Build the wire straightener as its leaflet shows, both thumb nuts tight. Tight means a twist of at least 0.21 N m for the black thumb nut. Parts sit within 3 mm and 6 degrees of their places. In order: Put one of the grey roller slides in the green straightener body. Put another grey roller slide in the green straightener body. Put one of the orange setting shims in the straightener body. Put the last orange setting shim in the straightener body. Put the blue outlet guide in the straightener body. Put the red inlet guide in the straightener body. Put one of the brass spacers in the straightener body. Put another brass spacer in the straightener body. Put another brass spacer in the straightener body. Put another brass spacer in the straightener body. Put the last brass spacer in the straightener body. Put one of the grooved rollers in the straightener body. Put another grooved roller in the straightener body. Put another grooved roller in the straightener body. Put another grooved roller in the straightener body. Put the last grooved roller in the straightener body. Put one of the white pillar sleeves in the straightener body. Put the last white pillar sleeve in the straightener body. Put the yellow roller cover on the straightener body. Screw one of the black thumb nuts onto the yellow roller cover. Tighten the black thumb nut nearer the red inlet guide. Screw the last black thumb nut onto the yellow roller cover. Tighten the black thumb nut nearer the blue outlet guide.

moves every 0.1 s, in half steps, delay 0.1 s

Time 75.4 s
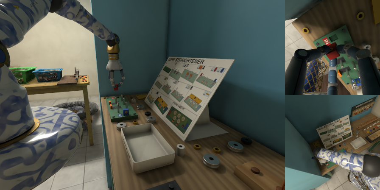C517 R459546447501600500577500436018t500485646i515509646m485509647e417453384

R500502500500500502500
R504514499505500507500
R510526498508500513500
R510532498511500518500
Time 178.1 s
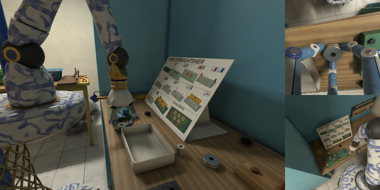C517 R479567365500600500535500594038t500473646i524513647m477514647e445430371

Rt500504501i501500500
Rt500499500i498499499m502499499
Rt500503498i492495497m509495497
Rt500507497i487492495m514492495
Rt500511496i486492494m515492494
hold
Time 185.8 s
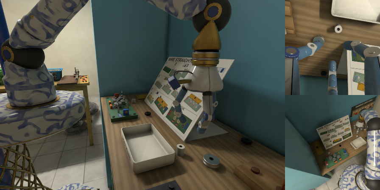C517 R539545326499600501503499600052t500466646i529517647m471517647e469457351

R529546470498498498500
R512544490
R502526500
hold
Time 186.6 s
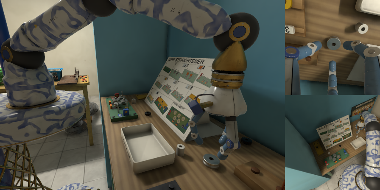C517 R545555321500600500502500600052t500466646i529517647m471517647e473465348

R500534502
R500542502
R500540502
R498534502
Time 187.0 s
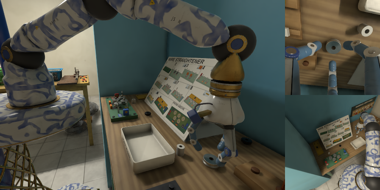C517 R544562321499600500502500600052t500466646i529517647m471517647e474469348

R500528502
R500516500
hold
hold
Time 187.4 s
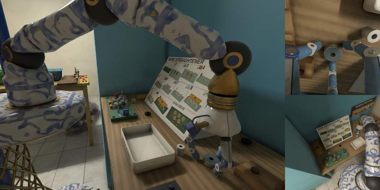C517 R544567321500600500502500600052t500466646i529517647m471517647e475471347

Rt500502500i498499500m503498500
Rt500505500i496498500m505497500
hold
Rt500505500i496498500m505497500
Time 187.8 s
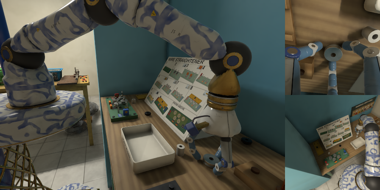C517 R544567321500600500502500600045t500470646i526515647m474515647e475470347

Rt500505500i496498500m501500499
Rt500505500i496498500
Rt500505500i496497500
Rt500505500i500499500m499500500
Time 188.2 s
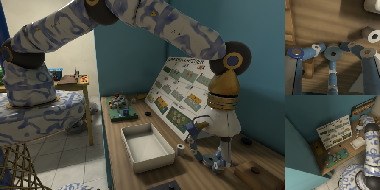C517 R544567321500600500502500600037t500476647i523513647m475515646e475470347

Rt500501500i498499499m501499500
Rt500504498i493496497m506496498
Rt500506496i489493495m510494496
Rt500507497m509495497
Ri490494496
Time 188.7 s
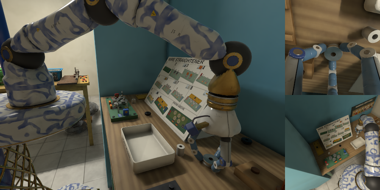C517 R544567321500600500502500600035t500477646i522513646m476513646e475470347

hold
hold
R500474502
R495450505e490468515
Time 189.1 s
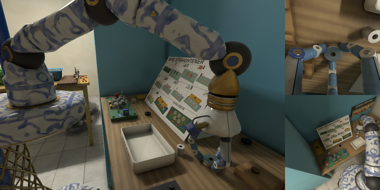C517 R544565321500600500502500600034t500477646i522513646m476514646e475469347

R481436517
R465436533m510496496
R441454554t500508497i489493496m511495496
R424478571t500509496i488493494m512494495
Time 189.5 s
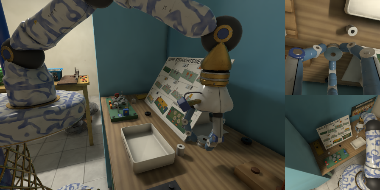C517 R537553328500600500502500600034t500477646i522512646m476514646e468454354

R414492584t500510496i487492494m513494495
R413496590500498502500
R416498596502492502500
R422498599502484502500
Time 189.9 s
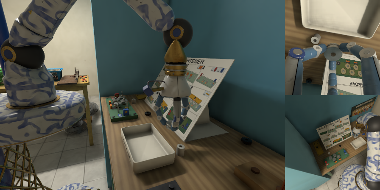C517 R518552348501600500499500600034t500477646i522512646m477514646e456438363

R427496604502470500500
R431496607502458500500
R431496607504450501500
R433496605504446501500
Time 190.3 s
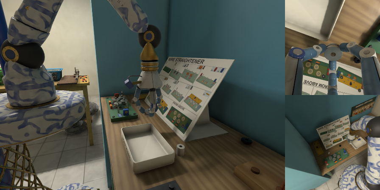C517 R502551370501600501470499596034t500478646i522512646m477514646e444430370

R431496605504444501500
R431496605504446501500e461482528
R434496601502452498500
R439496596502458498500
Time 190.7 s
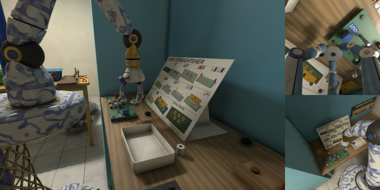C517 R487551393502600504435498576034t500478646i522512646m477514646e435425376

R452498573502470500500
R470498550502484500500
R486498526502492500500
hold
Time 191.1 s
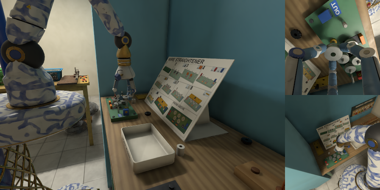C517 R479550405502600504425498566034t500478646i522512646m477514646e432424379

hold
hold
R502508498
R503518496
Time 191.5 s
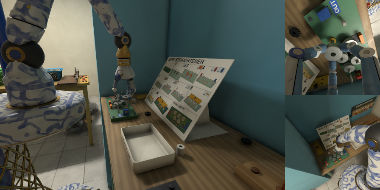C517 R479551405501600505424498565034t500478646i522512646m477514646e433425379

R503516496
R502510498
R500506500
R500506500
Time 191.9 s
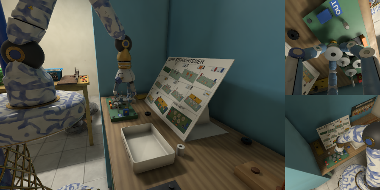C517 R480554404501600505424498565034t500477646i522512646m477514646e435426380

hold
hold
hold
R500514502
R502528502
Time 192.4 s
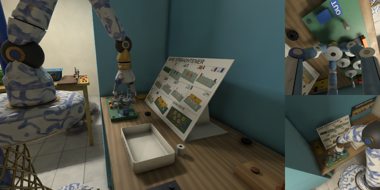C517 R480555404501600505424498565034t500477646i522512646m477514646e437427380

R502528500i486494494m512493495
R500520500500500500500t500507498i489495496m509495497
R500508502t500502499i496498499m503498499
Rt500499500i501500500m500501500
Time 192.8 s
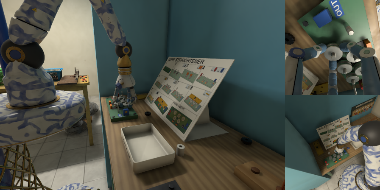C517 R480560404501600505424498565034t500477646i522512646m477514646e440429382

Rt500499500m499501500
R500502500t500498500i501501500m498501500
Rt500498500i501501500m498501500
R500500500t500497500i502501500m498501500
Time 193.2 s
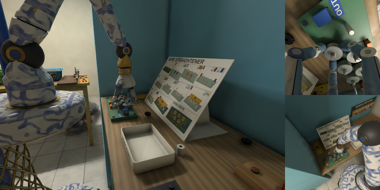C517 R480561405501600505424498565039t500475646i524513646m475515646e440429382

Rt500498500m499500500
Rt500497500i501501500m501499500
Rm500499500
Rt500498500
Ri501501500m499500500
Rt500499500
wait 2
R500480502500510500500
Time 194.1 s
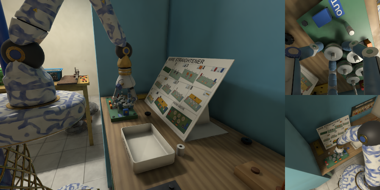C517 R480560405501600505424498565045t500470646i527515647m474515646e440429382

R501458508500524502500t500502500i497499500m502499500
R505448523500538502500t500504500i496498500m504498500
R510450540499550504500i496498500
R511466556497556504500t500501500i498499500m501500500
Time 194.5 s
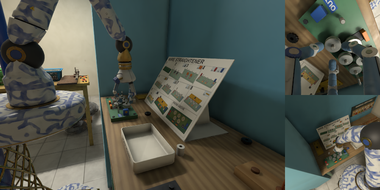C517 R481552408501600504441497580039t500473646i524514647m476514646e433425383

R512486565497558504500t500504499i494496498m506497498
R514498569499558504500t500501500i499499500m501499500
R516500569500558502500t500504499i494497498m505497498
R515500571498556502500t500500501i501501501m499501501
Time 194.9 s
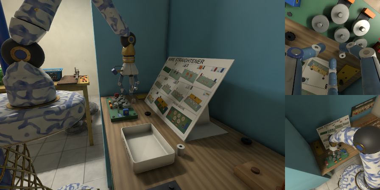C517 R484549422500600502481498598032t500475646i521511646m479512646e435429393

R515504571498552502500t500502499i496498499m503498499
R510516550500540500500t500499501i503502501m498501502
R504526525500526498500m498501501
R503518509
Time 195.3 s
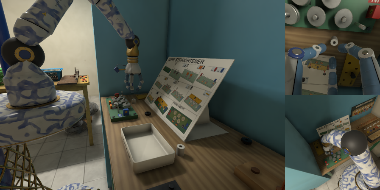C517 R486551435500600500516500599030t500476646i519511646m480512646e437434402

R500506500502502500500
R500500498
hold
R500502500
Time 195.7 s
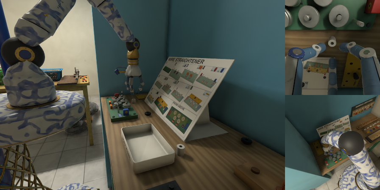C517 R486553435500600500519500598034t500475647i522513646m478513646e438434402

R498516500e500506512
R498532498
R498540500
R500540498
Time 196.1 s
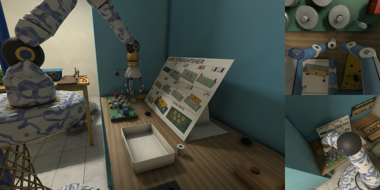C517 R486558435500600500519500598034t500475647i522513646m478513647e439436405

R500536498
R500528500
R500516500500500498500
hold
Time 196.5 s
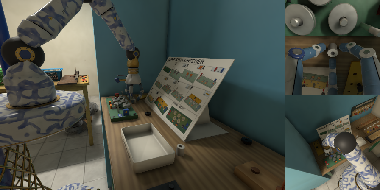C517 R486565435500600500519500598034t500475647i522513646m478513647e442439407

R498500500
Rt500503500i498499500m502499500
Rt500505500i496498500m504498500
Rt500505500
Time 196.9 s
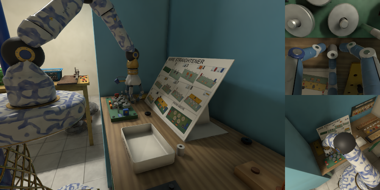C517 R486565435500600500519500598033t500476647i521512646m479512646e442439407

Rt500505500i496498500m504497500
Rt500505500i496498500m504497500
Rt500505500i496498500m504497500
Rt500505500i496497500m504498500
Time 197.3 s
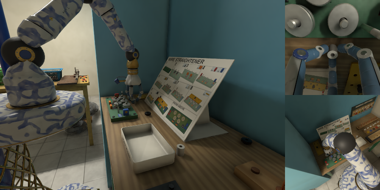C517 R486565435500600500519500598021t500483647i516510646m484509647e442439407

Rt500501499i499499499m502499499
Rt500505497i494496496m507496496
Rt500509495i489493494m512493493
Rt500511495i487492493m514492493
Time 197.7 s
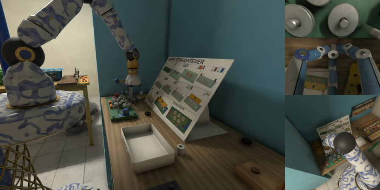C517 R486565435500600500519500598017t500485646i515509646m485508646e442439407

Rm513493493
hold
hold
R500474500500512500500
R498446502500528500500
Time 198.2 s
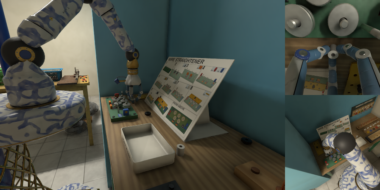C517 R486563435500600500522500597016t500485646i515509646m486508646e441438406

R487428504500542500500
R474424510500554500500
R450436523500564502500
R430456532500564502500
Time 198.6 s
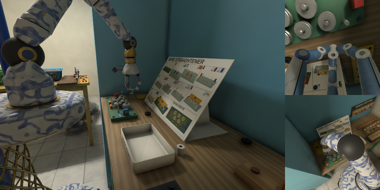C517 R482549437501600500553499585016t500485646i515509646m486508646e433432404

R433478528500548500500
R450494521500530500500
R474500512500514502500
R491500505500504502500
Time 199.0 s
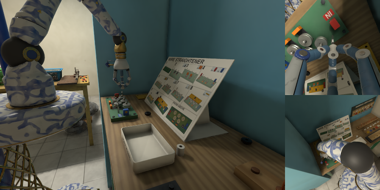C517 R469545443501600500577499563016t500485646i515509646m486508646e421428404

hold
hold
R500512498
R498522498
R498520498
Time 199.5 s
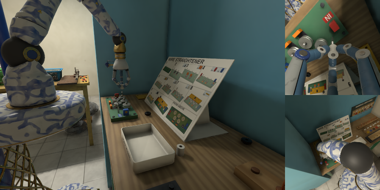C517 R469547442501600500578500563016t500485646i515509646m486508646e422429405

R500510500
R502506500
R500506500
R500504500
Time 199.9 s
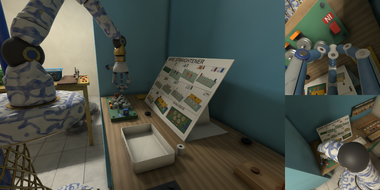C517 R469549442501600500577500563016t500485646i515509646m486508646e423429406

hold
hold
R500516500
R500534500
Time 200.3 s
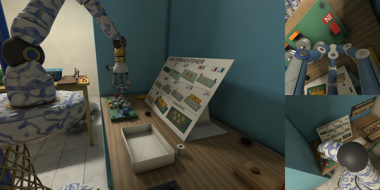C517 R469551442501600500577500563016t500485646i515509646m486508646e424430407

R500542500t500510495i487493493m512492493
R500538500
R500530500
R500522498t500508496i491495495m509494495
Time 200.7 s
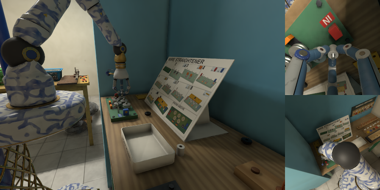C517 R469559442500600500577500563016t500485646i514509646m485508646e427434411

R500512498t500503499i497498499m503498499
Rt500499500i501500500m500501500
R498500500t500498500i501500500m499501500
Rt500498500i502501500m499501500
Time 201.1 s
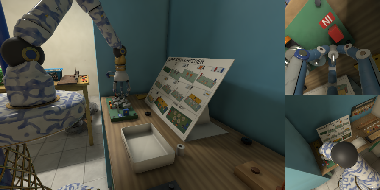C517 R469561442501600500578500563020t500484646i516510646m484509646e428434411

Rt500498500i502501500m498501500
Rt500497500i503501500m497501500
Rt500496500i502501500m498501500
Ri501500500m499501500
hold
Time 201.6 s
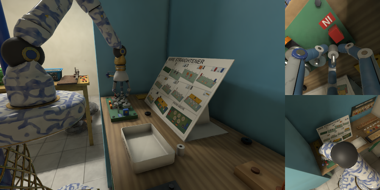C517 R469561442501600500577500563026t500480646i518511646m481510646e428434411

Rt500499500
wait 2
R500476500
R500448498t500497500i503502500m497502500
R506430489
